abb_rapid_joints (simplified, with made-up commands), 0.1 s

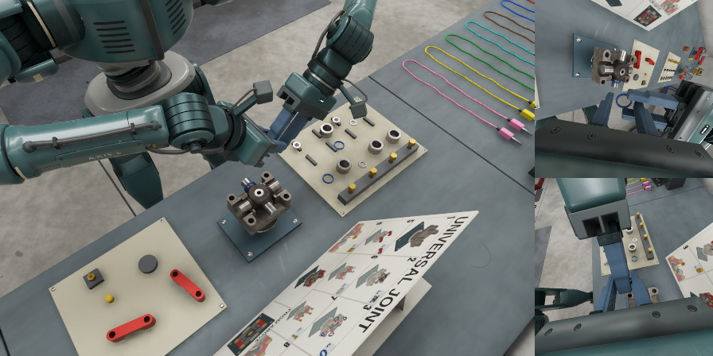R joints 100 29 -98 101 117 -44 -28, 447 58 215, 1 71 -71, 100 -1 1, 26. L joints 100 49 -100 106 -54 52 43, 447 69 207, -1 -70 -71, -1 -71 70, 36. Torso joints 431. Base. Camera 761 -211 716, -43 35 -83, 62 78 1
T_ROB_R: MoveAbsJ [99.6,29.4,-97.8,100.8,116.8,-43.8,-28.2], v10, fine, tool0;
T_ROB_R: g_MoveTo 25.7;
T_ROB_L: MoveAbsJ [99.9,49.3,-99.7,105.9,-53.6,51.5,43.5], v10, fine, tool0;
T_ROB_L: g_MoveTo 35.8;
Set_torso [430.7];
Set_base [0.0,0.0,0.0];

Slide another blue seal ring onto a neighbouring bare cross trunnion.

T_ROB_R: g_MoveTo 21.7;
T_ROB_L: MoveAbsJ [100.2,49.8,-99.5,106.1,-53.3,52.0,43.4], v20, fine, tool0;
